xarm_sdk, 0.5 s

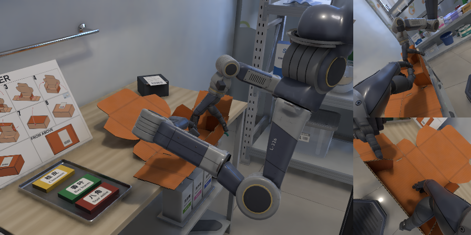R 410 -40 798, -35 1 -94, 87 37 -32, 96, tips 15 -10 123, 21 106 124, 4 107 125, -12 107 122, -28 103 103. L 409 155 840, 1 -39 -92, -14 91 -39, 0, tips 32 -78 94, 32 -112 120, 5 -40 64, -10 -37 59, -22 -38 55. Base. Camera -22 970 1372, 44 -79 -43, -87 -50 2
right.set_servo_cartesian([410.1, -39.8, 797.6, -161.3, -8.0, 110.2])
right.set_gripper_position(850)
right.move_thumb(15.3, -9.7, 122.9)
right.move_index(21.3, 105.7, 124.1)
right.move_middle(4.1, 106.9, 124.9)
right.move_ring(-12.4, 106.6, 121.8)
right.move_little(-27.7, 103.1, 102.9)
left.set_servo_cartesian([409.1, 154.7, 839.6, -157.3, -2.7, -172.7])
left.set_gripper_position(0)
left.move_thumb(32.4, -77.6, 94.0)
left.move_index(31.7, -111.8, 120.4)
left.move_middle(5.4, -40.0, 64.2)
left.move_ring(-9.7, -37.3, 58.5)
left.move_little(-21.7, -37.6, 54.6)
base.move(0.0, 0.0, 0.0)

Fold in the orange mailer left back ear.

right.set_servo_cartesian([409.6, -40.1, 792.1, -159.7, -8.2, 110.0])
right.move_thumb(14.6, -7.7, 122.6)
right.move_middle(3.0, 118.2, 123.4)
right.move_ring(-12.5, 106.6, 122.0)
right.move_little(-27.6, 104.6, 102.7)
left.set_servo_cartesian([438.5, 231.9, 843.1, -161.5, -10.6, -153.2])
left.move_thumb(32.3, -77.6, 94.0)
left.move_index(28.5, -109.8, 121.1)
left.move_middle(5.4, -40.0, 64.5)
left.move_ring(-9.8, -37.4, 58.3)
left.move_little(-22.0, -37.9, 54.9)
base.move(0.1, -0.2, 0.0)
